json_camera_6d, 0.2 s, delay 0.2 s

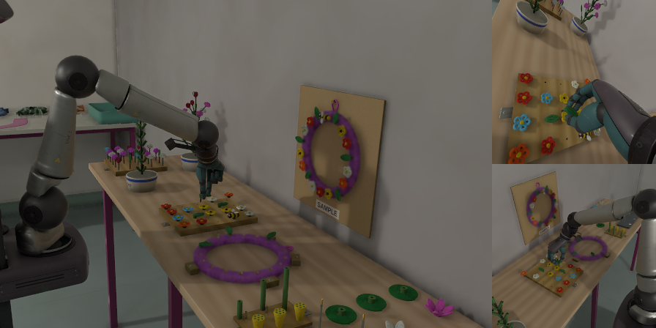R -126 89 1413, -4 96 26, 7 -26 96, 13, tips 16 32 124, 24 59 125, 6 60 125, -10 42 56, -22 42 51. Base. Camera 557, 3 -96 -26
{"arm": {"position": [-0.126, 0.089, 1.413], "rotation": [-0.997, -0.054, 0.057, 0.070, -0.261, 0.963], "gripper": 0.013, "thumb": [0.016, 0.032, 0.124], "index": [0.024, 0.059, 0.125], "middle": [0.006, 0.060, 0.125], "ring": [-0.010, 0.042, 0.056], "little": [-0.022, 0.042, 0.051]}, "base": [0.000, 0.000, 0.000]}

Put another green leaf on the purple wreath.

{"arm": {"position": [-0.103, 0.119, 1.309], "rotation": [-0.812, -0.179, 0.555, 0.583, -0.200, 0.788], "gripper": 0.000, "thumb": [0.016, 0.045, 0.119], "index": [0.023, 0.051, 0.122], "middle": [0.005, 0.052, 0.122], "ring": [-0.011, 0.043, 0.056], "little": [-0.022, 0.042, 0.051]}, "base": [0.000, 0.000, 0.000]}
